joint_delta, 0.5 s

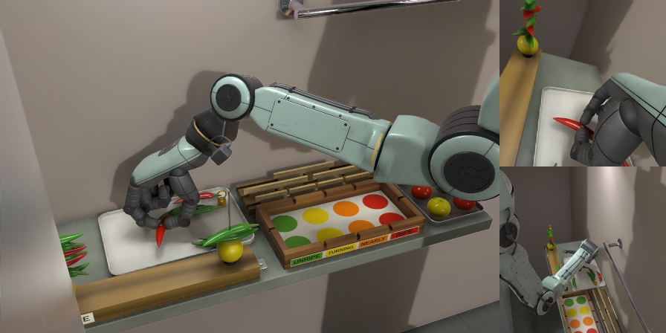R joints -5 13 83 24 -65 -22, 632 154 717, -9 18 -98, 89 45 0, 1, tips 23 42 129, 25 69 131, 8 54 76, -14 51 67. Torso joints 614. Camera 167 623 1296, 43 -70 -57, -85 -53 1

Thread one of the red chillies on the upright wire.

R526541409589454302499t501507497i501494497m500499501r500500500
